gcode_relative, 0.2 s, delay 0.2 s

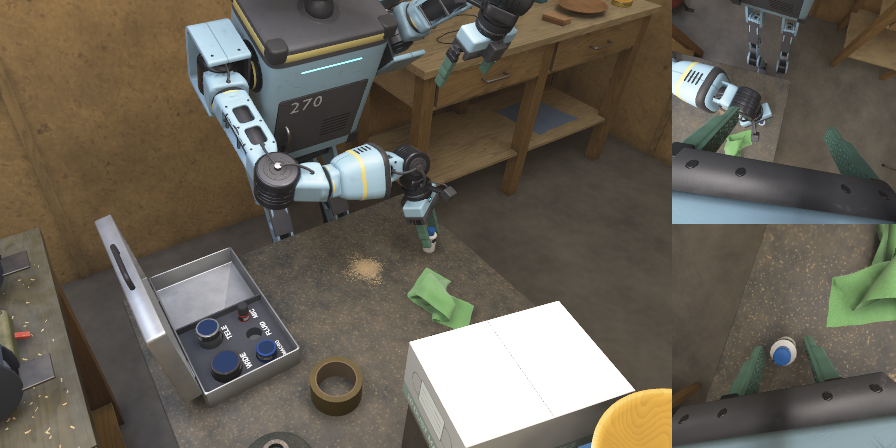R 495 78 46, 27 19 -94, 56 -83 0, 50. L 464 134 443, -42 -1 -91, -1 100 -1, 110. Base. Camera 1238 -627 930, -66 39 -65, 51 86 0

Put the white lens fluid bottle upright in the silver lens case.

T1 G91 G1 X0.0 Y0.0 Z0.0 A0.0 B0.0 C0.0 S41.9
